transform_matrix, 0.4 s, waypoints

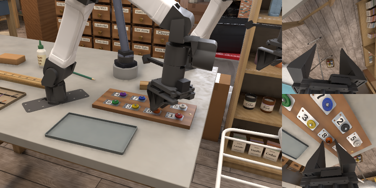R 307 -90 33, -1 -5 -100, -4 100 -5, 34. L 398 296 117, -4 3 -100, 8 100 3, 75. Camera 782 -509 388, -71 54 -45, 59 81 4
right matrix: -0.999 -0.040 -0.014 0.307 -0.040 0.998 -0.046 -0.090 0.016 -0.045 -0.999 0.033; gripper: 0.034
left matrix: -0.996 0.076 -0.037 0.398 0.075 0.997 0.033 0.296 0.040 0.030 -0.999 0.117; gripper: 0.075

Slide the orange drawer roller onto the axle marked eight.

right matrix: -0.999 -0.042 -0.008 0.307 -0.041 0.998 -0.039 -0.106 0.009 -0.038 -0.999 0.077
left matrix: -0.996 0.077 -0.038 0.398 0.076 0.997 0.033 0.295 0.040 0.030 -0.999 0.117
